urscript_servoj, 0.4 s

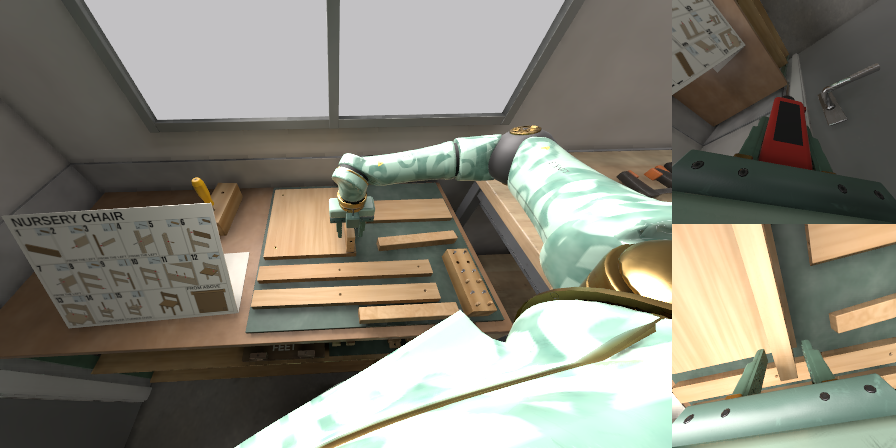R joints 81 48 -97 101 -131 89 54, 462 -247 100, 1 -2 -100, -41 -91 2, 48. L joints 119 54 -102 20 -122 109 132, 521 677 405, 26 9 -96, -35 94 -1, 42. Torso joints 350. Base. Head -27 50. Camera 131 -34 612, 57 -29 -77, -45 -89 0
servoj([1.4127, 0.8358, -1.6966, 1.7603, -2.2930, 1.5526, 0.9391]) # right
rq_move(143) # right
servoj([2.0740, 0.9345, -1.7770, 0.3575, -2.1328, 1.8988, 2.2975]) # left
rq_move(158) # left
set_torso([0.350])
set_base([0.000, 0.000, 0.0000])
set_head([-0.4677, 0.8791])

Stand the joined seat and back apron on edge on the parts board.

servoj([1.3390, 0.8114, -1.7005, 1.6995, -2.3157, 1.4780, 0.9533]) # right
servoj([2.0788, 0.9405, -1.7785, 0.3705, -2.1354, 1.9011, 2.3029]) # left
rq_move(181) # left
